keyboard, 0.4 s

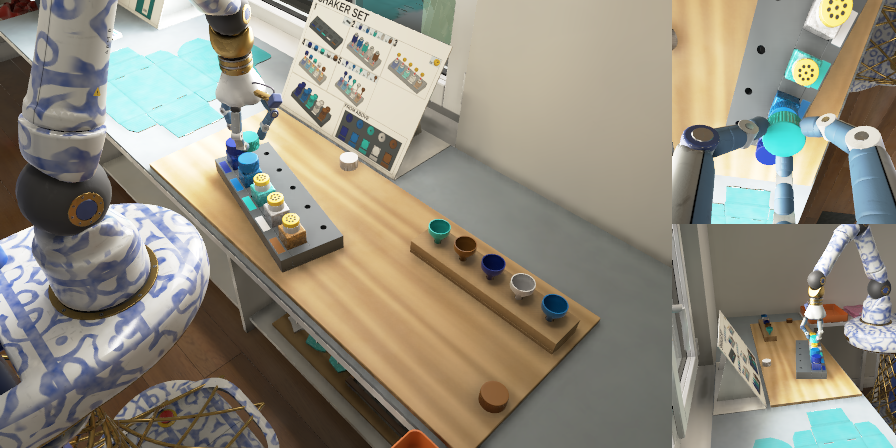R -187 637 915, 0 100 1, -93 1 -36, 34, tips 0 -24 145, 21 13 145, -22 13 146. Base. Camera 798, -2 69 72, 100 2 0

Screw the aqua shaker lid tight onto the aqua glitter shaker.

> d22 f18 s45 q27 x15
